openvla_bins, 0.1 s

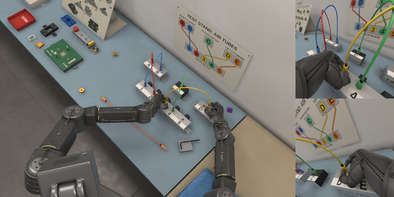R 287 36 1338, -64 -37 68, 73 -57 38, 2, tips 14 29 90, 15 49 91, 5 37 52, -8 36 47, -18 35 42. L 95 23 1363, 70 25 67, 20 83 -52, 3, tips 14 -28 90, 15 -49 91, 6 -38 54, -8 -35 48, -18 -35 44. Base. Camera 1235, -1 -51 -86

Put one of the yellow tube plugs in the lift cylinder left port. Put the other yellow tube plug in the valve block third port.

128 128 128 128 128 128 0 128 128 128 128 128 128 128 128 128 128 128 128 128 128 128 128 129 129 128 128 128 0 128 128 128 128 128 128 128 128 128 128 128 128 128 128 128 128 128 128
